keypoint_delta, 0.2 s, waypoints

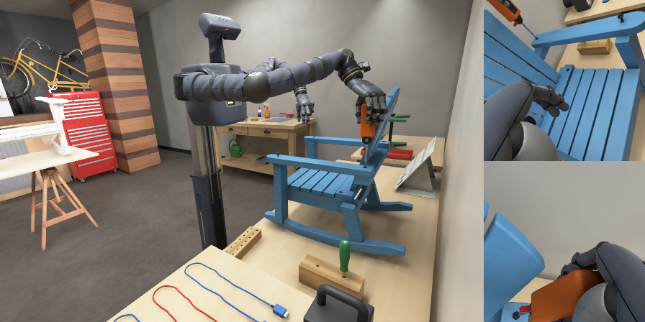R 405 134 771, 0 100 -2, 48 -1 -88, 38, tips 6 19 123, 21 69 125, 3 76 127, -13 62 121, -28 67 109. L 300 190 1235, 0 100 0, -13 0 99, 73, tips 15 -3 125, 23 -90 126, 6 -91 125, -10 -40 66, -22 -40 59. Base. Camera 664, -2 30 95, 100 7 0

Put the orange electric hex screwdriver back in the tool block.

R500498501502499484497500516t522528493i498489497m500485496r500500500l500500500 L499500500501500496500500505t500501500i500500500m500500500r500500500l500500500 B500500500
